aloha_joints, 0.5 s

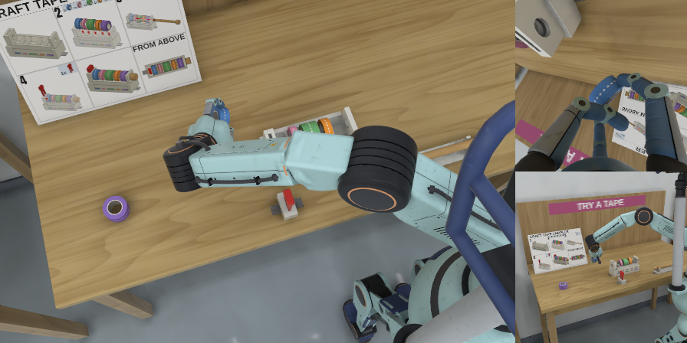R joints -57 52 70 -56 68 33, 477 435 133, 59 -38 -71, 59 81 6, 51, tips 0 28 102, 33 16 148, -33 15 148. Torso joints 292. Base. Camera -21 514 1189, 32 -11 -94, -29 -96 1
[-0.996, 0.906, 1.213, -0.982, 1.193, 0.576, 0.36, 0.000, 0.028, 0.102, 0.033, 0.016, 0.148, -0.033, 0.015, 0.148, 0.292, 0.000, 0.000, 0.000]

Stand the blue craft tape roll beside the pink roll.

[-0.970, 0.897, 1.136, -0.813, 1.393, 0.154, 0.26, 0.000, 0.028, 0.102, 0.021, 0.013, 0.146, -0.021, 0.013, 0.145, 0.292, 0.000, 0.000, 0.000]
